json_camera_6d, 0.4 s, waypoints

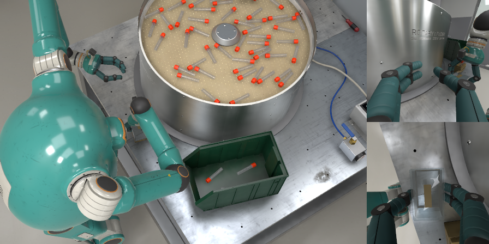R -177 20 2037, -11 31 94, 94 -27 20, 50, tips 0 -34 145, 12 34 146, -12 33 146. L -248 -194 2024, 95 31 -2, -28 81 -52, 22, tips 0 20 146, 12 -19 147, -12 -19 147. Base. Camera 2522, 4 -50 -87
{"right": {"position": [-0.177, 0.020, 2.037], "rotation": [-0.316, -0.911, 0.264, 0.942, -0.269, 0.200], "gripper": 0.050, "thumb": [0.000, -0.034, 0.145], "index": [0.012, 0.034, 0.146], "middle": [-0.012, 0.033, 0.146]}, "left": {"position": [-0.248, -0.194, 2.024], "rotation": [0.142, -0.501, -0.854, -0.276, 0.808, -0.520], "gripper": 0.022, "thumb": [0.000, 0.020, 0.146], "index": [0.012, -0.019, 0.147], "middle": [-0.012, -0.019, 0.147]}, "base": [0.000, 0.000, 0.000]}

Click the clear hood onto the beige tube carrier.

{"right": {"position": [-0.165, 0.004, 1.989], "rotation": [-0.316, -0.911, 0.263, 0.942, -0.269, 0.201], "gripper": 0.036, "thumb": [0.000, -0.006, 0.136], "index": [0.012, 0.011, 0.141], "middle": [-0.012, 0.011, 0.141]}, "left": {"position": [-0.248, -0.194, 2.024], "rotation": [0.138, -0.502, -0.854, -0.276, 0.809, -0.520], "gripper": 0.023, "thumb": [0.000, 0.021, 0.145], "index": [0.012, -0.020, 0.147], "middle": [-0.012, -0.019, 0.146]}, "base": [0.001, 0.000, 0.000]}
